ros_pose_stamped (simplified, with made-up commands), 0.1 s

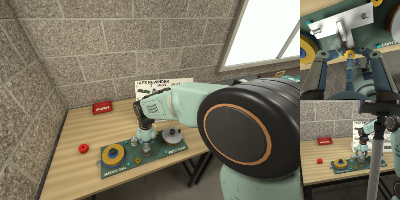R 425 202 71, 0 -1 -100, -50 -87 1, 25, tips 0 -20 146, 17 10 146, -20 10 147. Base. Camera 65 205 619, 81 -5 -58, -6 -100 0
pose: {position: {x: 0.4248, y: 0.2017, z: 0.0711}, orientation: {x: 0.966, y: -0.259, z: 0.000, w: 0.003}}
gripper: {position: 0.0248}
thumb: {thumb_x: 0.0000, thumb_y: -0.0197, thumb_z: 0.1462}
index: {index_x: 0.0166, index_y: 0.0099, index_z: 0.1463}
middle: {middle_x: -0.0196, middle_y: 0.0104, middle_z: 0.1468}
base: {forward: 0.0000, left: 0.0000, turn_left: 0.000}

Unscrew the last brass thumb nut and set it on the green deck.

pose: {position: {x: 0.4246, y: 0.2016, z: 0.0717}, orientation: {x: 0.999, y: -0.034, z: -0.004, w: 0.001}}
gripper: {position: 0.0092}
thumb: {thumb_x: 0.0000, thumb_y: -0.0078, thumb_z: 0.1407}
index: {index_x: 0.0030, index_y: 0.0007, index_z: 0.1383}
middle: {middle_x: -0.0018, middle_y: 0.0014, middle_z: 0.1380}
base: {forward: -0.0001, left: 0.0000, turn_left: 0.000}
